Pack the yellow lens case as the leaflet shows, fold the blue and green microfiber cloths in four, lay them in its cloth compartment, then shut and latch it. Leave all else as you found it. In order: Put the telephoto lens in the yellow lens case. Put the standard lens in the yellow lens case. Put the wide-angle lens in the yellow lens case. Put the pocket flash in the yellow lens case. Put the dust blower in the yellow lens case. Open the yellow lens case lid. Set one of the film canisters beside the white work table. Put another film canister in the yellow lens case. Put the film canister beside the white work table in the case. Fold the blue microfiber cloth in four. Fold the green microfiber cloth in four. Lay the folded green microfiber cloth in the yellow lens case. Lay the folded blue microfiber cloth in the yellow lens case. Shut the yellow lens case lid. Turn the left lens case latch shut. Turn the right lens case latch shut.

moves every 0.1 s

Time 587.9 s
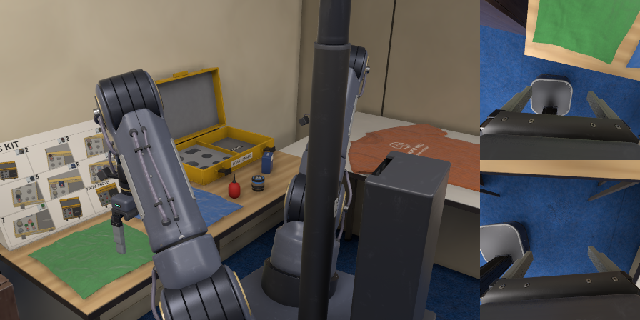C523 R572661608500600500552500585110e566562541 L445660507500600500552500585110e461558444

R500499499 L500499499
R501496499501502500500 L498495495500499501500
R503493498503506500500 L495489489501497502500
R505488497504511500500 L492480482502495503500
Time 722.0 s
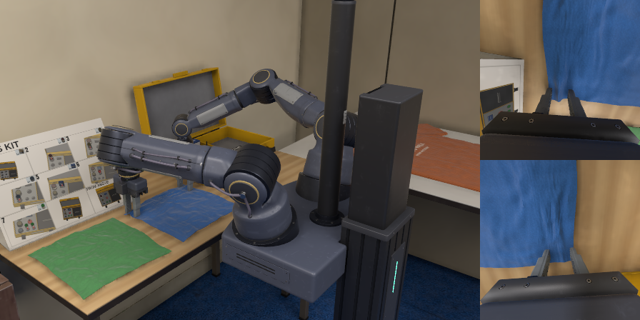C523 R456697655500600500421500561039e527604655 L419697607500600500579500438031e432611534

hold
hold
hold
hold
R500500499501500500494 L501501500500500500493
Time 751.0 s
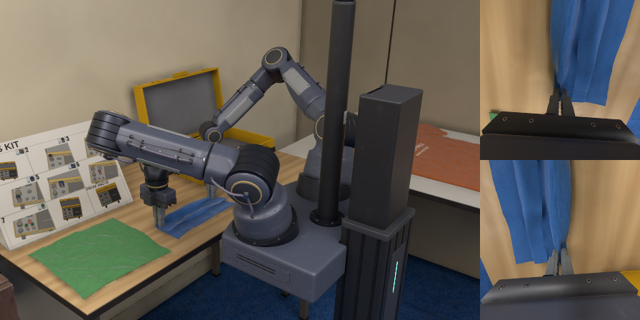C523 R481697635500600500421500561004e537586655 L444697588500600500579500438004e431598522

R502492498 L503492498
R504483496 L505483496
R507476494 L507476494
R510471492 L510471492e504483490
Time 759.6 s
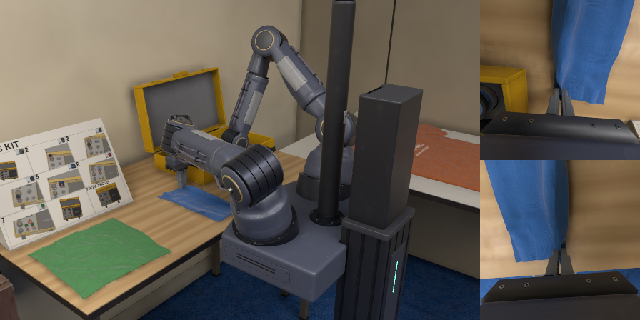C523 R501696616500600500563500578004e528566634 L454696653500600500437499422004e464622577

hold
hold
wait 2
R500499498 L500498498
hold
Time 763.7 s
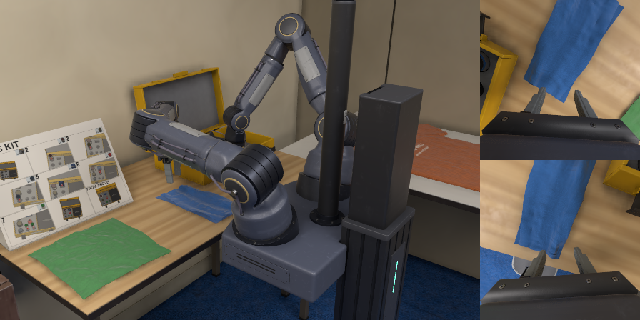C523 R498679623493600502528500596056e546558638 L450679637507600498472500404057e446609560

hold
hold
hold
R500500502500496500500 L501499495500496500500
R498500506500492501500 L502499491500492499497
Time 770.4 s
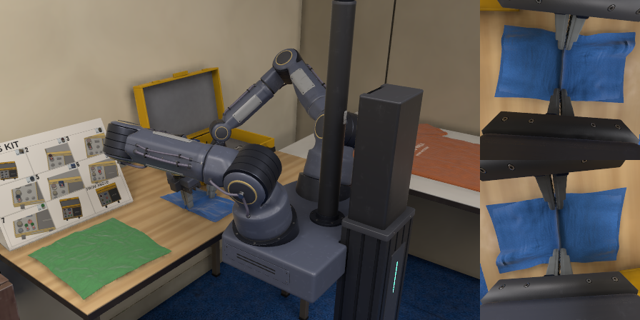C523 R480696636485598485427500569002e546588660 L464696619514598515573500431002e434610540

R501497500e502503502 L501498498
R501493500 L501494498
R501488499 L500488499
R501484499 L500483499
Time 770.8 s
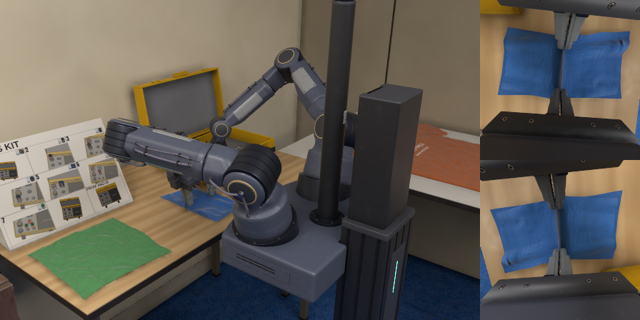C523 R480693636485598485427500569002e548588660 L464693619514598515573500431002e434608540

R501480499 L500480499
R500479500 L501478499
R500481500 L501481499
R501485500 L501485499
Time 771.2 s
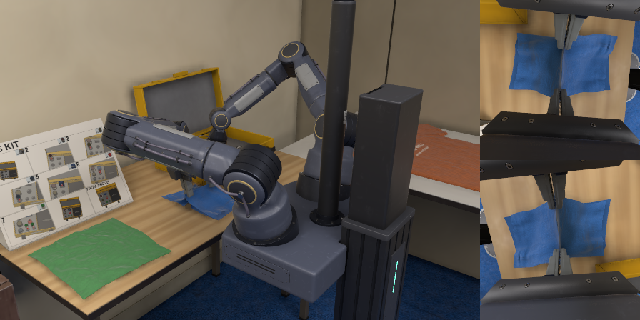C523 R480685636485598485427500569002e550583659 L464685619514598515573500431002e435603538

R501491499 L500491499
R501496499
hold
hold
hold
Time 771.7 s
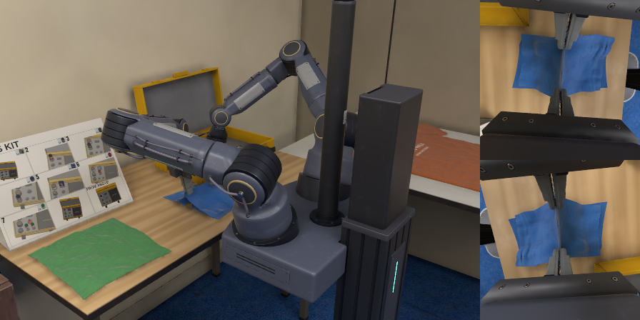C523 R480684636485598485427500569002e551581659 L464684619515598515573500431002e435602538

R501502500 L501502500498500502500
R501506501 L501505500496500504500e504502511
R502510501 L501509501494500506500e506503516
R502511501 L501511501494500506500
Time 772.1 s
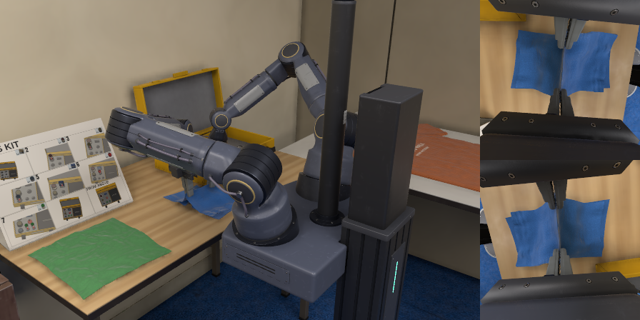C523 R480687636485598485427500569002e551583659 L464687619509599509572500431002e436602542

R502511501 L502511500493500506500
R501510501 L501509500494500506500
R501508501 L501507500495500506500
R501505500 L501505500496500504500
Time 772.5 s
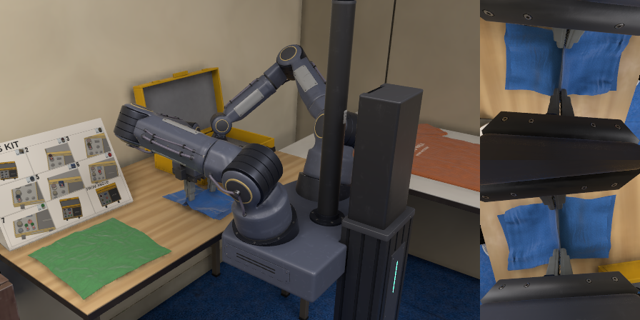C523 R481691637485598485427500569002e549585660 L465690620501600501572500431002e440602549

hold
hold
hold
L500500499500500500528
hold
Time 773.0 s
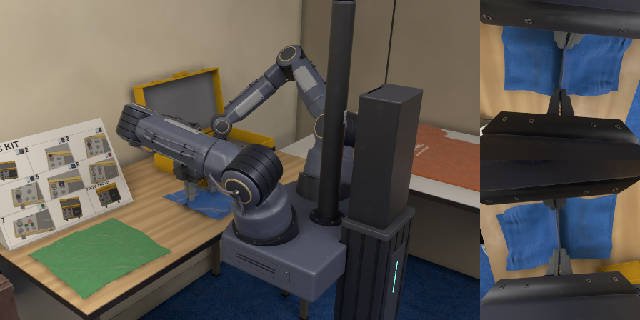C523 R481691637485598485427500569002e549585660 L465691620500600500572500431002e441602551

hold
hold
hold
hold
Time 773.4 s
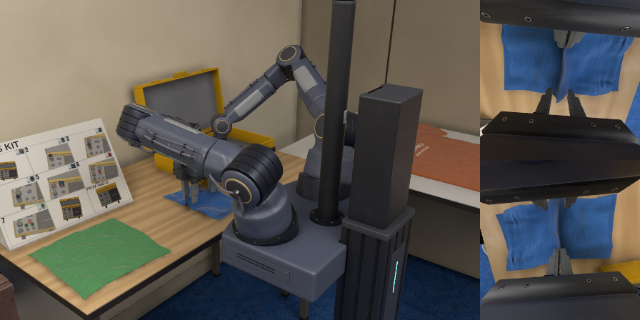C523 R481691637485598485427500569002e549585660 L464691620500600500572500431030e441603551

hold
hold
R500500499 L501499499500500501522
hold
R501501499
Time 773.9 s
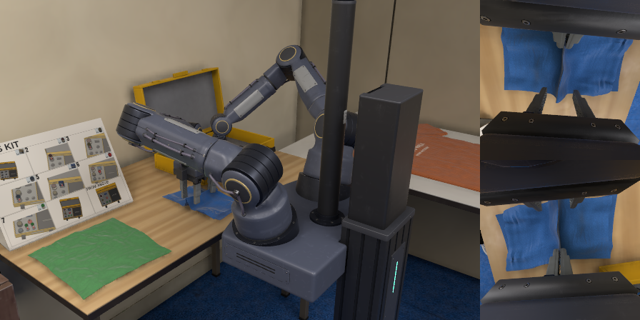C523 R481692637485598485427500569002e549586660 L465691620499600500572500431052e441602551

R501501499
R501502499499500501500
R500502500498501502500 L501501500
R500503500 L503503502
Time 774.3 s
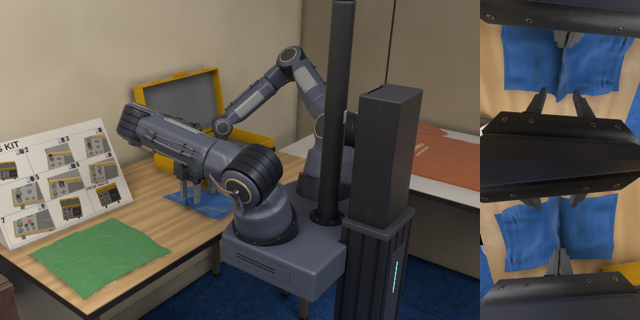C523 R481693637484597483428500569002e550587661 L465691620499600500572500431052e441602552

R500503499498500501500 L504505503
R501504499498500502500 L503508503
R501504499498500502500 L502509501
R500504499499500502500 L501509500
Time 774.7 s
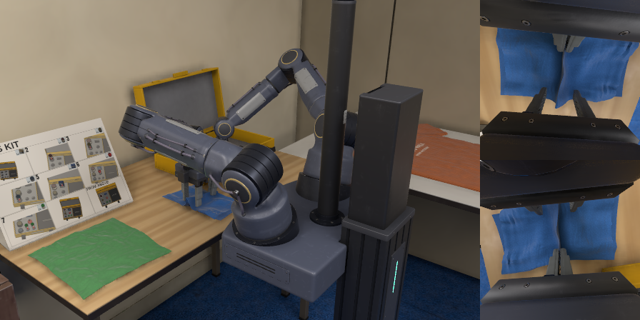C523 R481694637482596481428500569002e551589662 L466694621499600499572500431052e442604554

R500503499 L501508499
R501503499 L501506499
hold
hold
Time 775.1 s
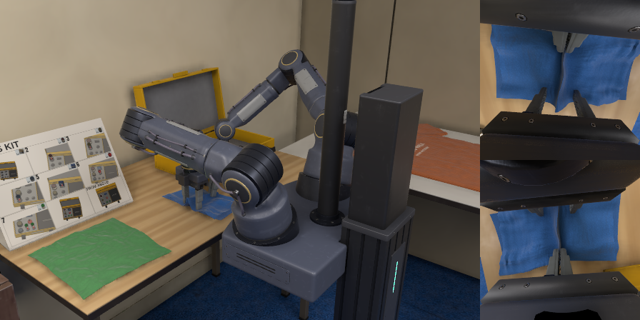C523 R481696637481596480428500569002e551590663 L466697621499600500572500431052e442606554

R500500499 L500501499
hold
L501501499500500499490
L501501499500500499490
R500499499 L500501499501500500490
hold
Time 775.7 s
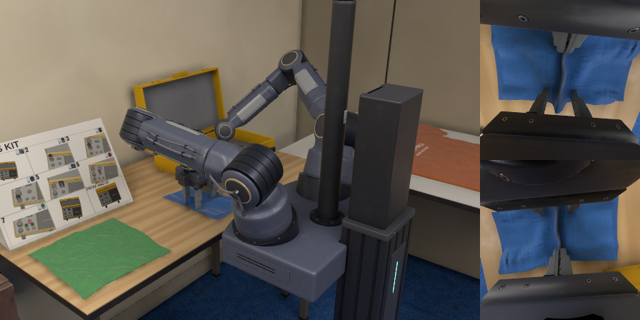C523 R481696637481596480428500569002e551590663 L466697621500600500572500431042e442606554

L500501498500500500494
R500499499
L501501499
hold
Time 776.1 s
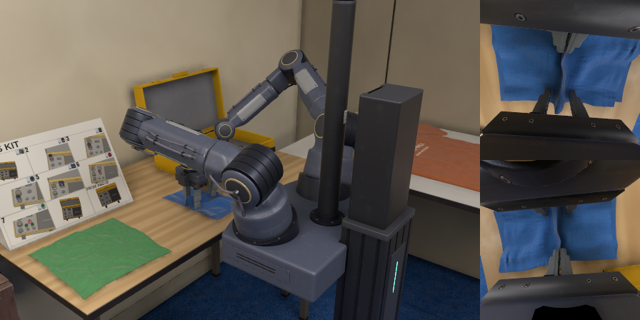C523 R481695637481596480428500569002e551590663 L466697621500600500572500431036e442606554

R500498499 L501501499500500500493
hold
R501497499 L500501499500500500493
R501497499
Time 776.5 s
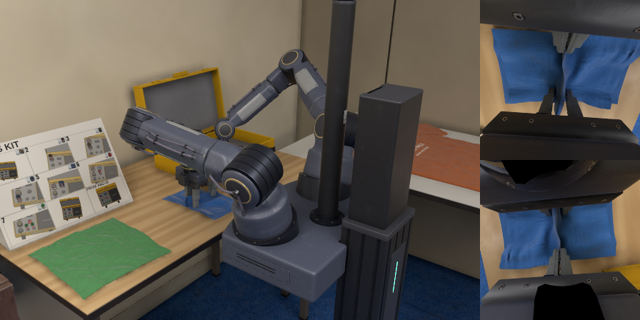C523 R481695637481596480428500569002e551589662 L466697621500600500572500431023e442606554

R500497499 L500501498500500500493
R500497499
R500497499 L501501498500500500493
R500497499
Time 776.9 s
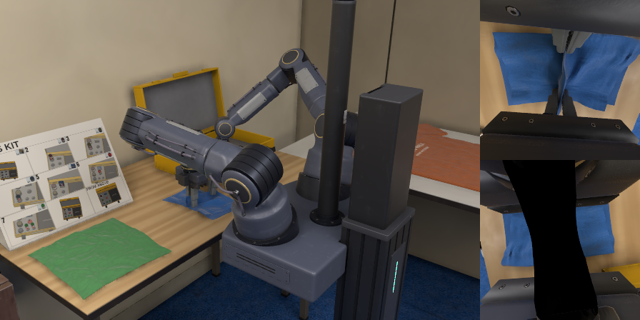C523 R481694637481596480428500569002e552589662 L466697621500600500572500431009e442606554

R500497500 L501501499500500500495
R500497500
hold
R501499499
hold
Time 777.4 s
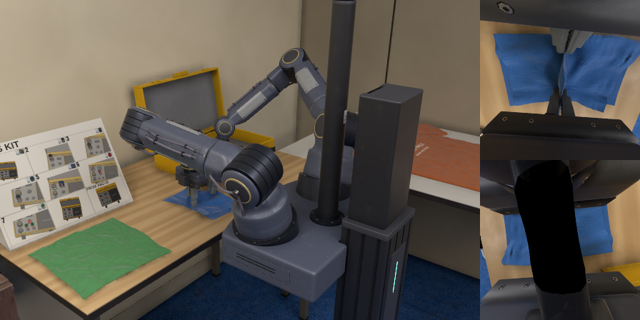C523 R481693637481596480428500569002e552588662 L466697621499600500572500431004e442605554

hold
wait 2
R500496499500500499500 L501497499
R500492499501500499500e502499500 L501492498
R500485499e503494498 L500484498
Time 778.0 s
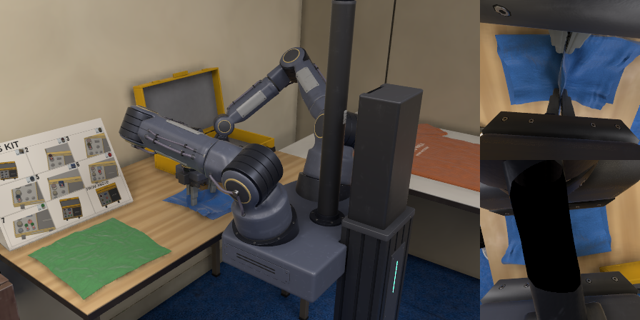C523 R481691637482596481428500569002e552588662 L466695621500600500572500431004e442605554

R500479498e505489497 L499477498
R500474497e506486496 L500472498e498488493
R501471496e508485495 L501471496
R503469494e509484494 L502470494
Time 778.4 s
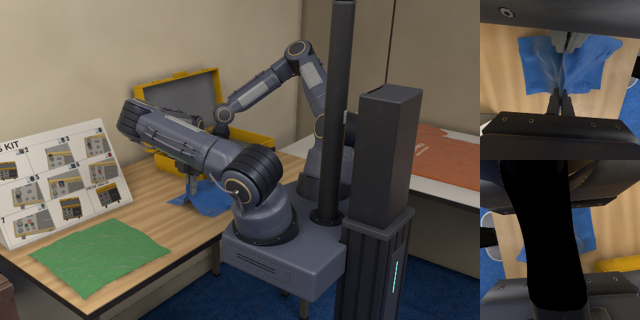C523 R481680636482596481428500569002e555582660 L466684620500600500572500431004e442599551

R504467492 L503467492
R506468490 L506467490
R508470488 L509470488
R512471485 L512472485
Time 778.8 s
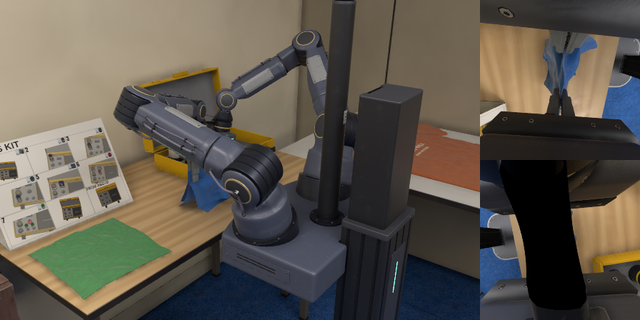C523 R483667632481596481428500569002e560573656 L469671616499600500572500431004e442590546

R516475482 L515475482
R519480480 L519480480e500486487
R522485478500500499500 L522485478e500488488
R523490476 L523490476e500489489
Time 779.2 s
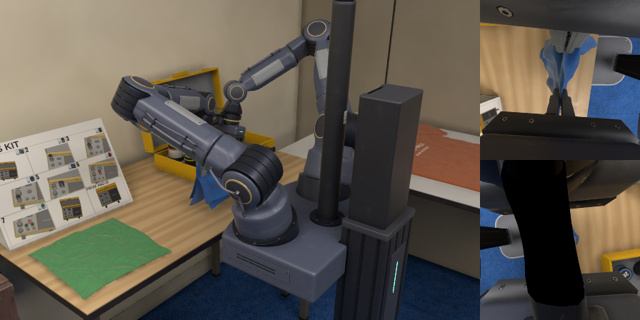C523 R492659623482597482428500569002e567564651 L477663607499600500572500431004e442583541

R523494476 L523494477
R522498478 L522498478
R521499480 L521499480
R518500484 L518499483
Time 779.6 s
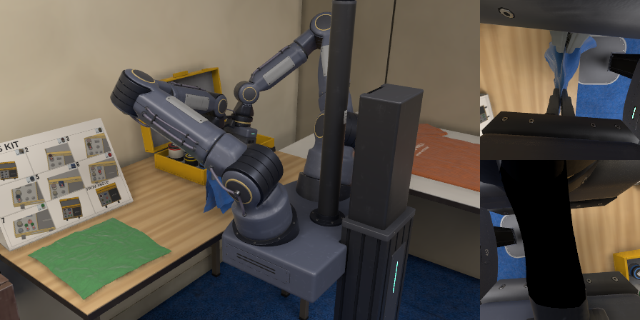C523 R500659614482597481428500569002e572558646 L485662599499600500572500431004e443579538

R513499488 L513499487
R507499493 L507500493
hold
hold
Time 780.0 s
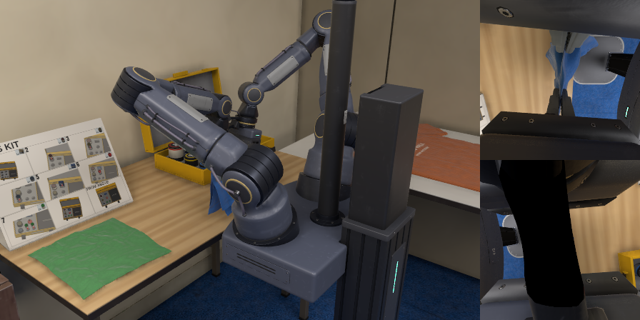C523 R503658612482597481428500569002e573556645 L488662597500600500572500431004e444577538

hold
hold
R501500499
hold
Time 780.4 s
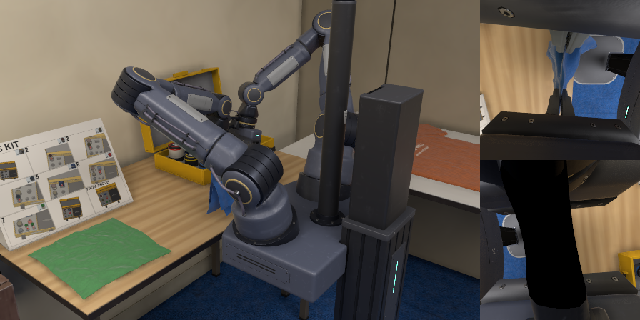C523 R503659612482597481428500569002e573557645 L488662597500600500572500431004e444577538

hold
hold
hold
hold
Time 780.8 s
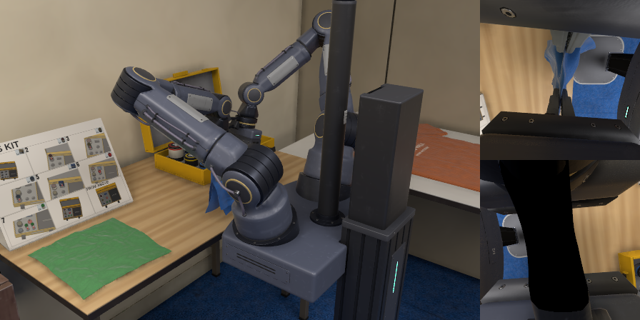C523 R503659612482597481428500569002e573557645 L488662597500600500572500431004e444577538

hold
hold
hold
hold
